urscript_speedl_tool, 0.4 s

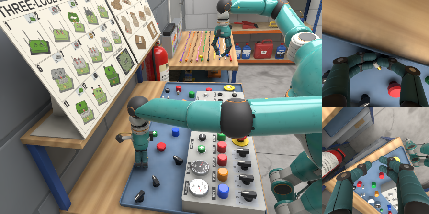R 289 445 1192, -1 100 0, 75 1 -66, 16, tips 0 -17 146, 12 16 147, -12 16 147. L -116 612 591, -7 100 -2, -6 1 100, 3, tips 0 12 129, 12 -6 130, -12 -11 130. Base. Camera 1435, -4 54 84, 100 8 0

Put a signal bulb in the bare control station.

speedl(in_tool([0.000, 0.000, 0.000, 0.00, 0.00, 0.00]), a=5) # right
rq_move(222) # right
set_thumb([0.000, 0.000, 0.000]) # right
set_index([0.000, 0.000, 0.000]) # right
set_middle([0.000, 0.000, 0.000]) # right
speedl(in_tool([-0.028, -0.003, -0.007, 0.00, 0.00, 0.00]), a=5) # left
rq_move(255) # left
set_thumb([0.000, 0.000, 0.000]) # left
set_index([0.000, 0.000, 0.000]) # left
set_middle([0.000, 0.000, 0.000]) # left
set_base([0.000, 0.000, 0.000])
